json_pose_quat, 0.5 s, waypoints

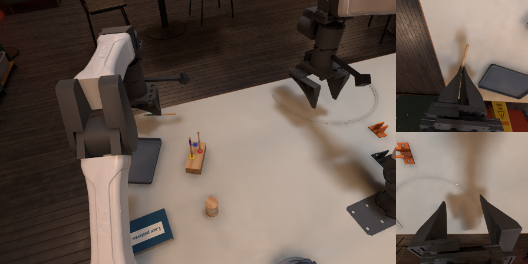R 346 -327 83, -8 -1 -100, -8 100 0, 75. L 533 115 53, 11 -1 -99, -93 36 -11, 4. Camera -18 169 544, 64 -20 -74, -36 -93 -6
{"right": {"position": [0.346, -0.327, 0.083], "rotation": [0.039, 0.040, -0.998, 0.001], "gripper": 0.075}, "left": {"position": [0.533, 0.115, 0.053], "rotation": [0.041, -0.563, 0.825, -0.036], "gripper": 0.004}}

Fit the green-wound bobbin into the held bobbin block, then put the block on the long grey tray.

{"right": {"position": [0.346, -0.328, 0.083]}, "left": {"position": [0.384, -0.001, 0.108], "rotation": [0.018, -0.346, 0.938, 0.004], "gripper": 0.000}}
